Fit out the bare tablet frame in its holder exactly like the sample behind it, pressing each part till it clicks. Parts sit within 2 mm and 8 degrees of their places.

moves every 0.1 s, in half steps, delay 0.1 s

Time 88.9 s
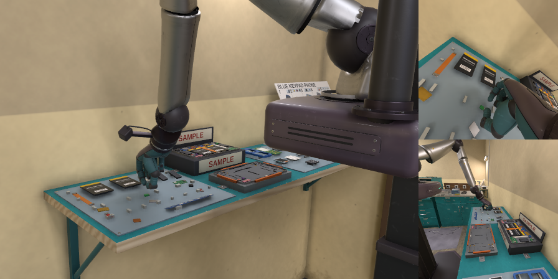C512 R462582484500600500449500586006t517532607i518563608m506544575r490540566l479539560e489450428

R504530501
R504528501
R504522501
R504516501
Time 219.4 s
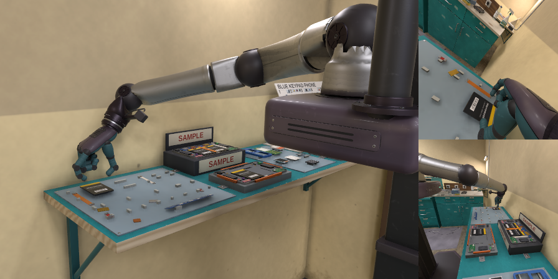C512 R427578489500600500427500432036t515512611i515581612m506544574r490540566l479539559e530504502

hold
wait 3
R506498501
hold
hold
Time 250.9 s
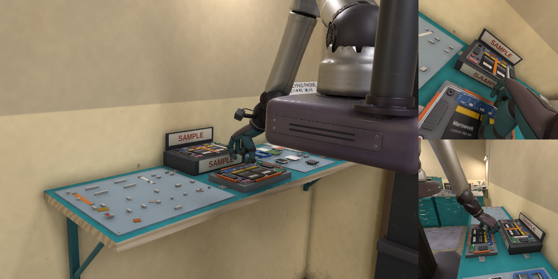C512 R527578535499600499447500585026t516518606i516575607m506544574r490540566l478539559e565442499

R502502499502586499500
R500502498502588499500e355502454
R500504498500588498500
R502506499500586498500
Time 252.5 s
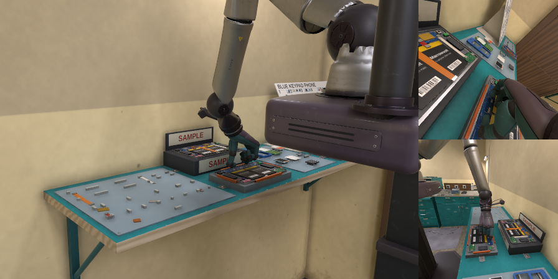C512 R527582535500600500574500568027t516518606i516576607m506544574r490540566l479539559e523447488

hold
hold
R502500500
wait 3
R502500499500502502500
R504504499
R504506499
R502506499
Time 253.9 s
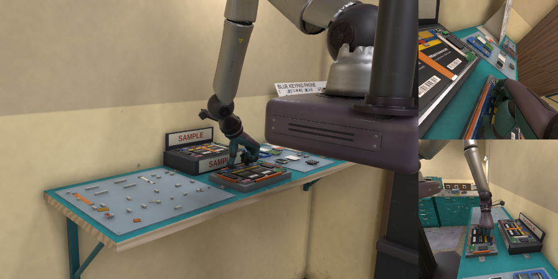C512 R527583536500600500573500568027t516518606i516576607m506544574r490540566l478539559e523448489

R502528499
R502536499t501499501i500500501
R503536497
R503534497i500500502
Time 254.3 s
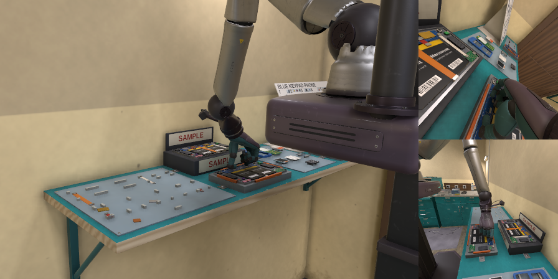C512 R527584536499600500573501568026t515519606i516576606m506544574r490540566l478539559e524449490

R503520497
R503506497t502498501
R502502499500492498500
R500496498500488498500t502499501
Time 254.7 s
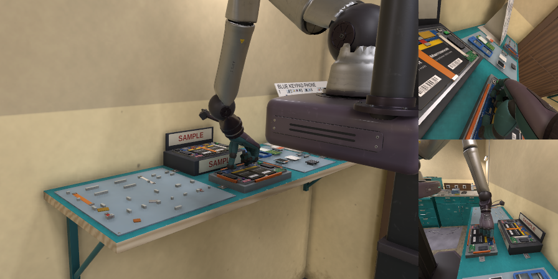C512 R527583536499600500573501568027t515518606i517575607m506544574r490540566l478539559e524448489

R501480496500488498500t502499501i499501503
R500462498i499502502
R503462497t500500499i500501500
Rt499501499i500500498e502482490
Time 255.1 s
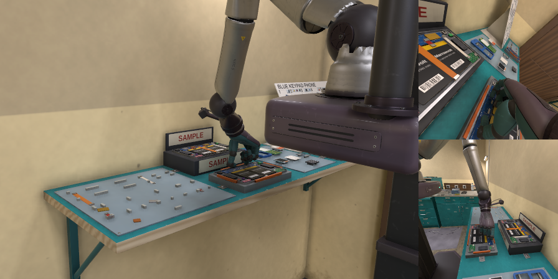C512 R527580536500600500569500572028t518517607i516576609m506544574r490540566l478539559e525444487

hold
hold
hold
R492494490500496500500t500506500i501494500
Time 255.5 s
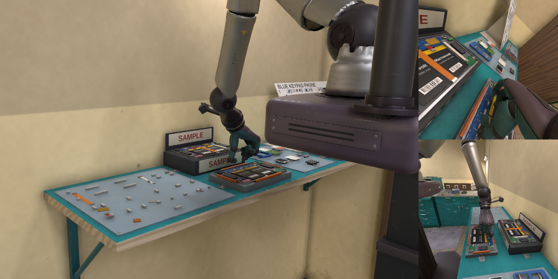C512 R527578535500600500569500573027t517518606i516576608m506544574r490540566l479539559e524443486

R479490476500490500500i500497499
R456490454500482500500t501513497i502488496m500500498r500500498l500501499
R436492433500474500500t501507500i501495500m500500501r500500501l501500500
R418498414500466500500t500499500m500500501r500500501
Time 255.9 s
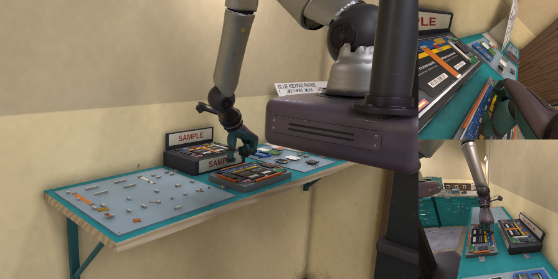C512 R523577531500600500564500577014t517527605i517568605m506544573r490540565l478539559e521441482

R408500403500462500500t500498501i500499502l500500501
R404502398500458502500e442494436
R402504396500458502500t500502500
R402506396500458500500t501510496i502489495m500500498r500500498l500500499
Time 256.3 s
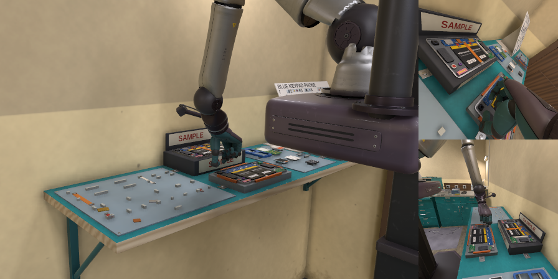C512 R507577515500600500545500589013t517526606i518566607m506544574r490540566l478539560e512440472

R400506395500458500500t500502500i500499500m499500500r499500500l501500500
R400506395500458500500t501508498i501493498m500500498r500500498l501500499
R400508395500458502500t500496502i499506503m500500501r500500501l500500501
R402508396500458502500
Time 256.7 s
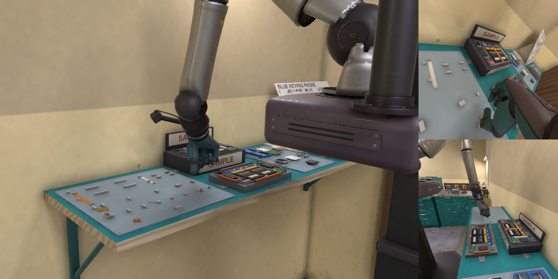C512 R490578497500600500522500598004t518533605i519560606m506544573r490540565l479539559e504441462

R403510400500460500500i499505502
R410510406500462500500
R424512417500466500500
R443514439500474502500
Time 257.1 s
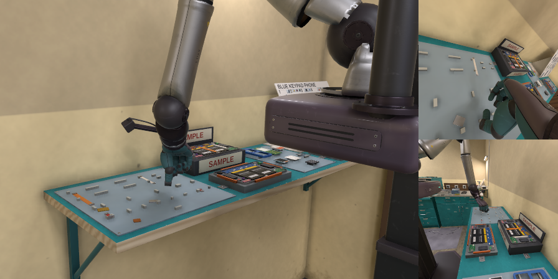C512 R473580480500600500498500600011t518529606i518565608m506544574r490540566l478539560e498443454

R463514460500484502500
R482510479
R494504492
hold
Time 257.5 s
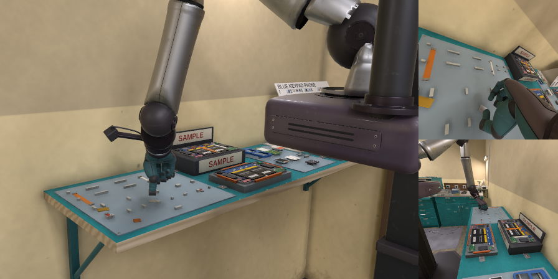C512 R467582473500600500489500599011t518528606i518565608m506544574r490540566l478539560e495446451

hold
hold
hold
hold
R504498501
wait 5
R504510501
R506522501
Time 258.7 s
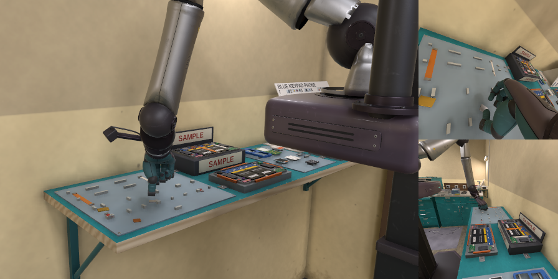C512 R467582473500600500489500599011t518528606i518565608m506544574r490540566l478539560e495446451

R506530501
R504528499
R502522499
R502516499
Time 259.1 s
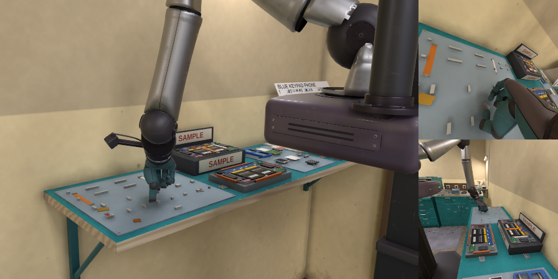C512 R467587474500600500489500599011t518528606i518565608m506544574r490540566l478539560e493450452

hold
R502504500
hold
hold
hold
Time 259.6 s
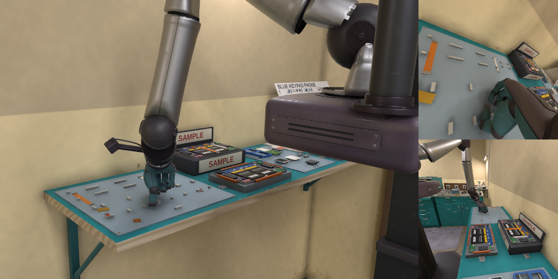C512 R467589474500600500489500599011t518528606i518565607m506544574r490540566l478539560e493451452

Rt499505500i500496500
R502500499500498498500
Rt500504500i500496500
Rt500502500i500496501
R502500499500500500500i500496501
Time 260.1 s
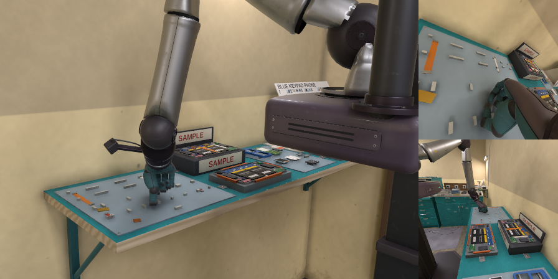C512 R467589474501600500488500599004t517533606i518561607m506543574r490540566l478539560e493451451

Rt500498500i500496500
Rt500499499i500499499l501500499
Rt501503498i501498498m500500497r500500497l501500497
R502498500i500499499
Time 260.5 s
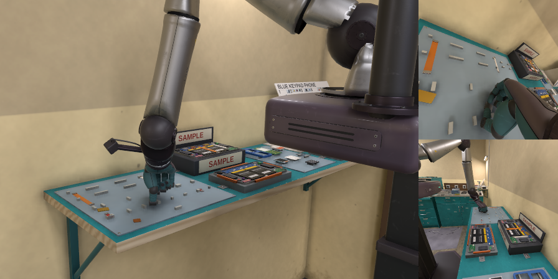C512 R467589474500600500488500599005t517532606i518559607m506544574r490540566l479539559e492451451

R502492500i501497499m500500497r500500497
R504486501m500500497r500500497l500500497
R504480501t500503499i501495499m500500497r500500497
R504474501m500500497r500500497
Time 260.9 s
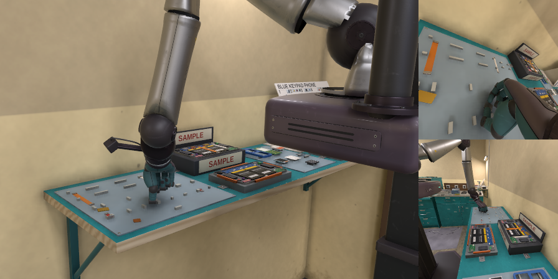C512 R467587474501600500488500599004t518533606i519560608m506544569r490540562l479539555e493450451

R502472500m500500497r500500497l501501498
R502476500
R502484500i500496497m500500497r500501498l500501498
hold
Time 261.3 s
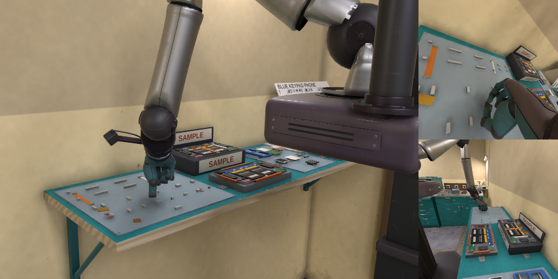C512 R467583474500600500488500599004t518533607i519559608m506544566r490540559l479540553e495446451

hold
Ri501496498m500501499r499501499l500501499
hold
R504498501
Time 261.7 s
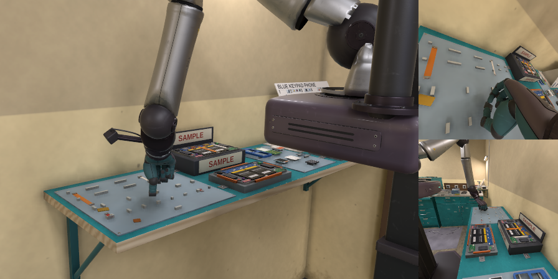C512 R467583474501600500488500599004t518533607i518559608m506544564r490541558l478541552e495446451

R514492512500496500500
R528488528500490502500
R553484554500482502500
R575486578500474502500
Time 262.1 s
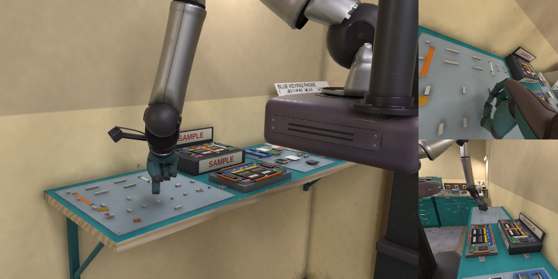C512 R470582478500600500484500599004t518533607i519559608m506545564r490541557l478542552e497444453

R597488600500466500500
R610492612500462500500
R618494616500460500500
R622494617500458500500
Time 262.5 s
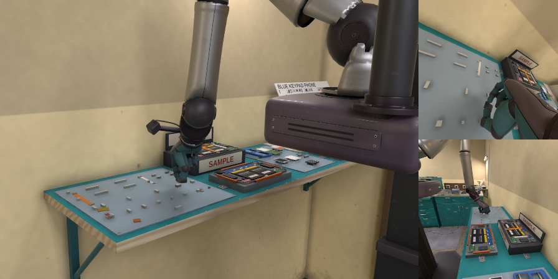C512 R487580496500600500464500593004t518533607i519559608m506545564r490541557l478542552e509441469

R619494618500458502500
R618496616500458502500
R609498607500460502500e674506603
R596502596500464500500e666510580
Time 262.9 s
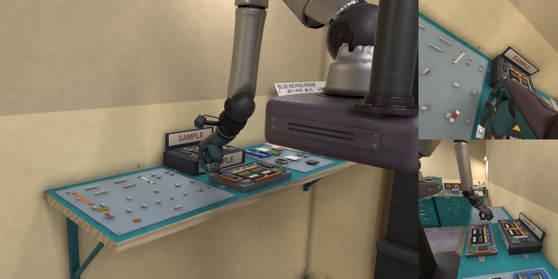C512 R504580513500600500445500583004t518533607i519559608m506545564r490541557l478542552e527440486

R573504572500474500500e631514555
R550508549500482500500
R525508525
R510504509
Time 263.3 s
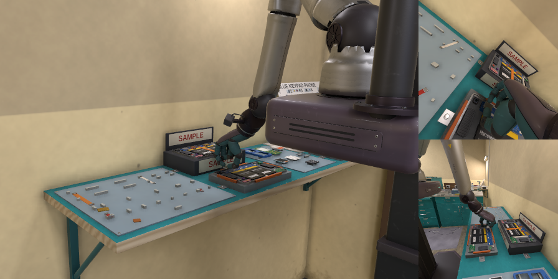C512 R517581526500600499433501574004t518533607i519559608m506545564r490541557l478542552e553443498

hold
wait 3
R500500498
R499500498
hold
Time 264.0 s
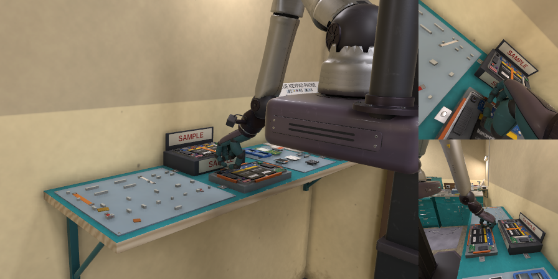C512 R517581526500600499432500574004t518533607i519559608m506545564r490541557l478542552e553443498

hold
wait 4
R501502496502500500500
R501504496
R501508496
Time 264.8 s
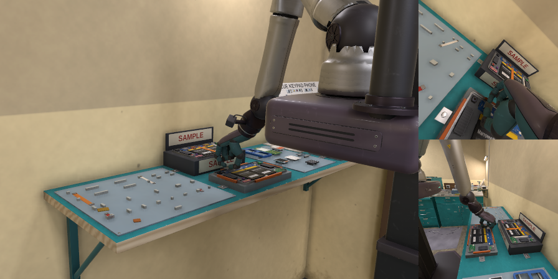C512 R517581526500600500432500574004t518533607i519559608m506545564r490541557l478542552e552444498

R500508498
hold
Rt499504498r500501500
hold
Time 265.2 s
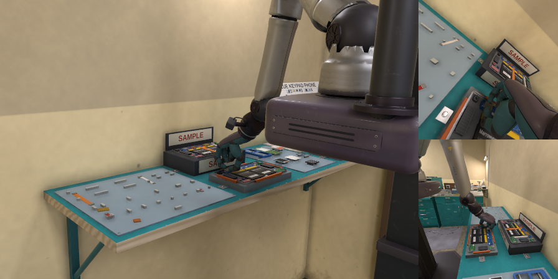C512 R516583526500600500432500574004t518533607i519559608m506545564r490541557l478542552e552445499

hold
Rt500502499i500498499
Rt501500500i500499500r500499500
R500498498t501498500i500502500
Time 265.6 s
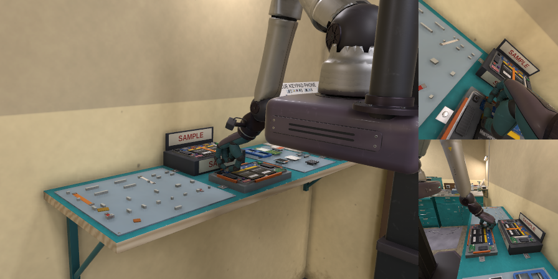C512 R516583526500600500432500574004t517533607i518559608m506545564r490542557l478542552e552445499

Rt501495502i500504500
Rt500496500i500505500
Rt500498500m500499505r500499503l501498503
Ri499502500m500499507r500499506
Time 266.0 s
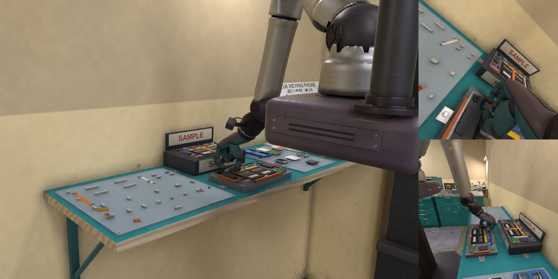C512 R516583526500600500432500574011t518528607i518563608m506545564r490541558l478541552e552445499

Rm500499507l501497504
Rm500500505r500500504l500499505
R502498499t500501499m500500503r500500502
R502494499m500500502r500500502
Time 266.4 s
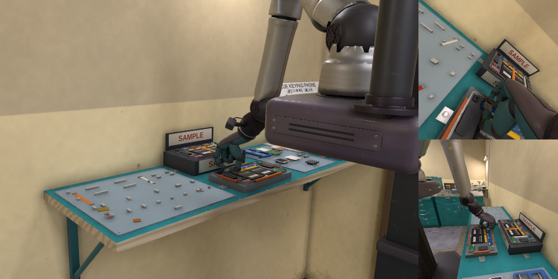C512 R516583526500600500432500574010t518529607i517565608m506543572r490540564l479538557e552445499

R502490499r500500502
R500484498
R500476498
R500476498
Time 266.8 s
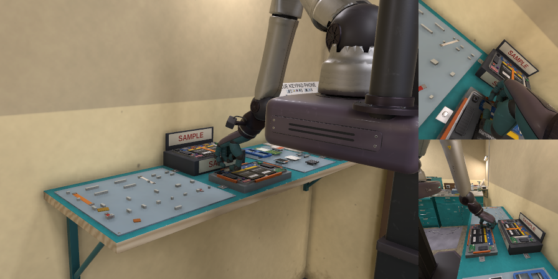C512 R516581526500600500432500574010t518529606i517565608m506543574r490540566l479539559e552443498

hold
R502492499
hold
hold
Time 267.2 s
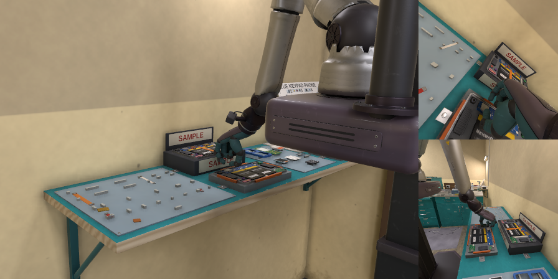C512 R516578526500600500432500574010t518529606i517565608m506543574r490540566l479539559e553441497

hold
R500500498t500505500i501495500
R500502500
R502506500i501495500
R504508501500502498500i500497500
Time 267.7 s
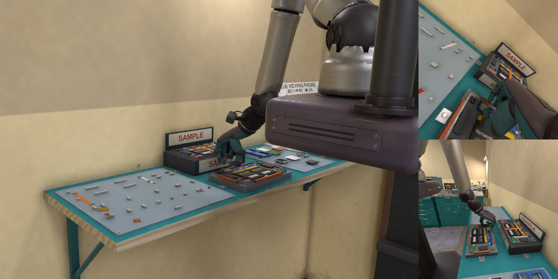C512 R516579526500600500432500574004t518533606i518561608m506543574r490540566l479539559e553441497

R504510501i500498500
R502510500t500501500
R502508500t500500499i501496499
R502506500t501508496i502490495m500500498r500501498l500501498
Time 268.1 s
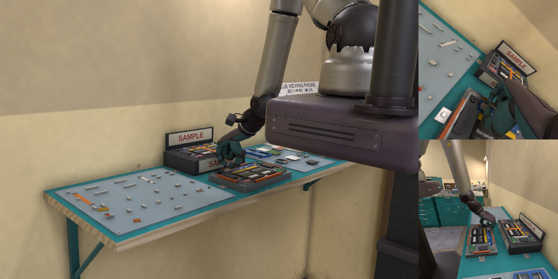C512 R517580526501600500433500574001t518535606i518559608m506543574r490540566l479539559e552442497

Rt500502499i500497499m500501500r500501500l501500500
Rt499500501i499503501m500500501r500500501l500500501
Rm500500502
Rl500500501
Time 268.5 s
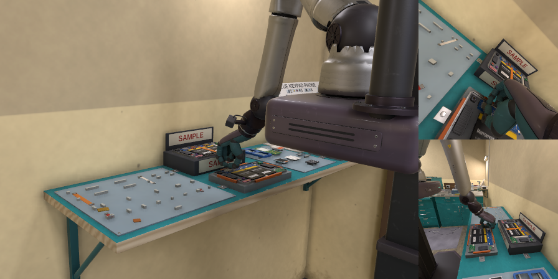C512 R517581526501600500433500574000t518537605i519556607m506544574r490540566l479539559e552443498

hold
hold
R502502499500498500500
R502504499500498502500
R502506499
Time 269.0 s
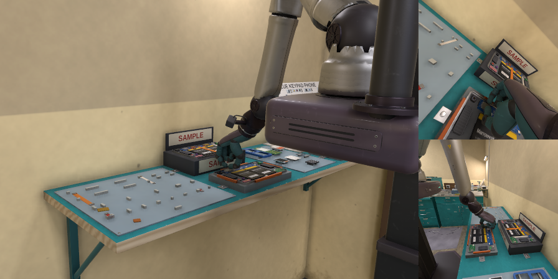C512 R517582526500600500433500574000t517536606i518558608m506543574r490540566l479539560e552444498

R502508499
R500514498
R500520498
R500526498
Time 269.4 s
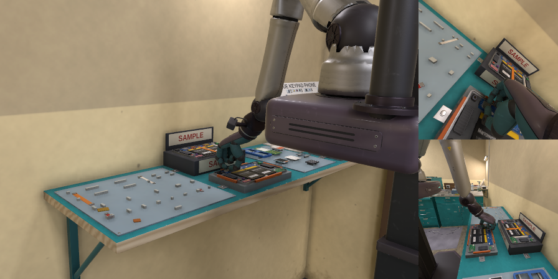C512 R517583526499600500432500574000t517536606i519557607m506543574r490540566l479539560e553445499

R503532497
R503532497i499501502
R501528496t501503501i500499501m500500499r500500499l500500499
R500514498t501509498i501492499m500500497r500500497l500500498
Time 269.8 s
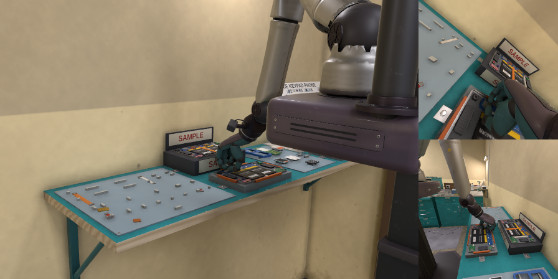C512 R517584526499600501433499574000t517536603i519558604m506543574r490540566l479539560e552446500

R500500498t503517493i503486494l501500497
R502494500t504524486i504479488m500500497r500500497
R504488499t503517490i503485492m500500497r500500497l501501497
R504472501t502513492i502487493m500500497r500500497
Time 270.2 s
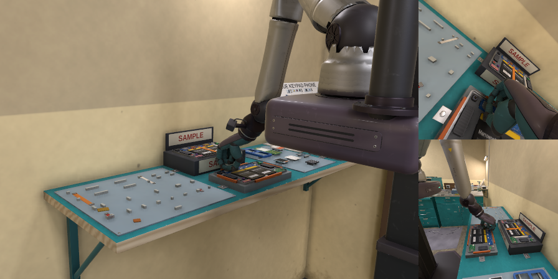C512 R517584527500600500432500574000t518542603i519553604m507543571r490540563l479539557e553446500

R502456500t500493503i499505503m500500502r500500502l500500503
R500460498m500501504r500500505
Rm500500505
Rt500497501r500500502
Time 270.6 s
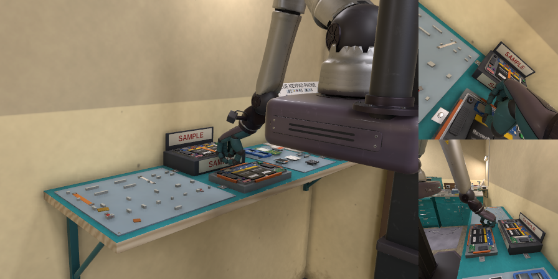C512 R517578527500600500432500574000t518537606i519557607m507544573r490540566l479539559e554440497

hold
hold
R495498488502504500500t499489501i498511500
R484496473502508500500
R466500446500516500500
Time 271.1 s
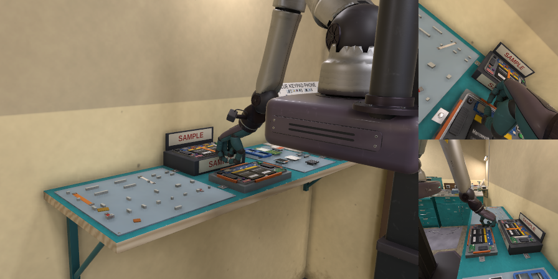C512 R517577526499600500433499574007t517531607i518563608m507543574r490540566l479539559e552440496

R449506422500524500500t500497499
R436512400500530500500
R431514388500534498500
R436516392500534498500
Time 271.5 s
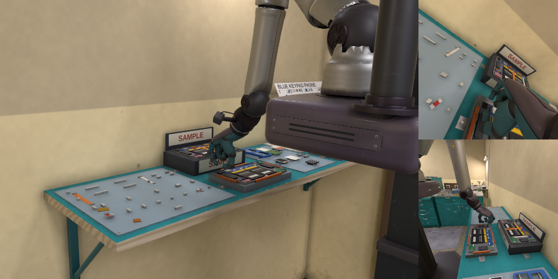C512 R508578513499600500444499583016t517525606i517569607m507543574r490540566l479539559e531440488

R443516404500530498500
R460516428500522498500
R473514452500516500500
R488508474
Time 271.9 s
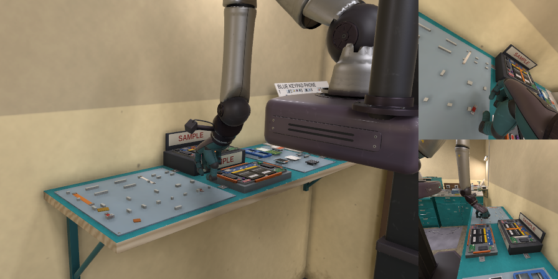C512 R499581499500600500457500590016t517525606i517569607m507543574r490540566l479539559e517442479

hold
hold
hold
R502500500
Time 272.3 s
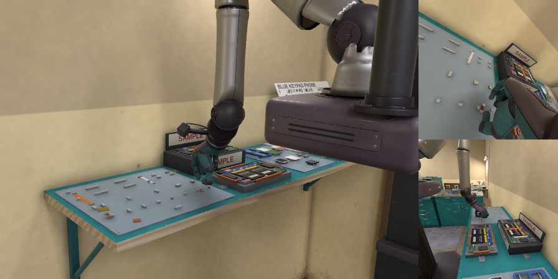C512 R497582496500600500461500592016t517525606i517569607m507543574r490540566l479539559e514443477

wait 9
R504510501
R504522499500502500500
R504530499
R502528499
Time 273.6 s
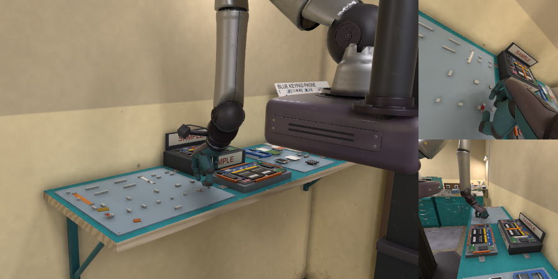C512 R497584496500600500461500592016t517525606i517569607m507543574r490540566l479539559e512446478

R502522500
R502516500
hold
R502504500
